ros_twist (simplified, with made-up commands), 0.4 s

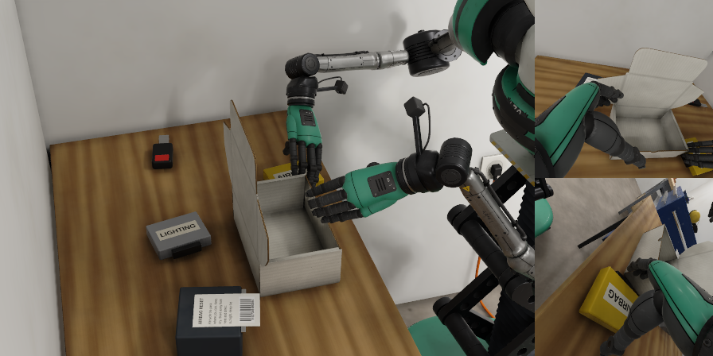R 439 -288 36, 34 3 -94, -1 100 3, 96, tips 15 -23 118, 21 115 118, 4 117 119, -13 117 116, -28 114 95. L 484 37 241, 8 -75 -65, -99 -13 3, 96, tips 15 12 123, 21 -106 124, 4 -106 125, -13 -107 122, -28 -104 102. Base. Camera 969 1063 1133, -25 -75 -61, -94 33 -1

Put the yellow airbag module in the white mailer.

right_twist: {linear: {x: 0.009, y: -0.003, z: -0.039}, angular: {x: -0.04, y: 0.00, z: 0.03}}
right_gripper: {position: 0.096}
right_thumb: {thumb_x: 0.000, thumb_y: 0.000, thumb_z: 0.000}
right_index: {index_x: 0.000, index_y: 0.000, index_z: 0.000}
right_middle: {middle_x: 0.000, middle_y: 0.000, middle_z: 0.000}
right_ring: {ring_x: 0.000, ring_y: 0.000, ring_z: 0.000}
right_little: {little_x: 0.000, little_y: 0.000, little_z: 0.000}
left_twist: {linear: {x: 0.000, y: 0.000, z: 0.000}, angular: {x: 0.00, y: 0.00, z: 0.00}}
left_gripper: {position: 0.096}
left_thumb: {thumb_x: 0.000, thumb_y: 0.000, thumb_z: 0.000}
left_index: {index_x: 0.000, index_y: 0.000, index_z: 0.000}
left_middle: {middle_x: 0.000, middle_y: 0.000, middle_z: 0.000}
left_ring: {ring_x: 0.000, ring_y: 0.000, ring_z: 0.000}
left_little: {little_x: 0.000, little_y: 0.000, little_z: 0.000}
cmd_vel: {linear: {x: 0.000, y: 0.000}, angular: {z: 0.000}}
